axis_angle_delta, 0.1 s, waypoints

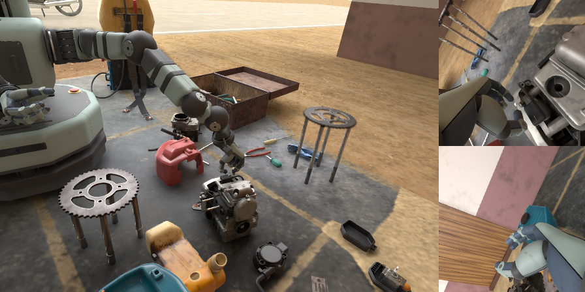R 473 110 423, 48 83 29, 86 -37 -37, 34, tips 13 16 105, 19 63 105, 6 62 105, -9 34 55. L 540 542 145, -1 -23 -97, 4 -97 23, 11, tips 14 -22 90, 14 -55 92, 5 -37 62, -8 -34 55. Camera 1103 145 646, -73 46 -51, 50 86 6

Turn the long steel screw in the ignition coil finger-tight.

right position: 0.0 0.0 0.0; gripper: 3.3; thumb: 0.0 -0.1 0.0; index: 0.0 0.0 0.0; middle: 0.0 0.0 0.0; ring: 0.0 0.0 -0.1
left position: -0.9 0.3 1.6; gripper: 1.0; thumb: 0.0 -0.2 0.0; index: 0.2 0.0 0.0; middle: 0.0 0.0 0.0; ring: 0.0 0.0 -0.1
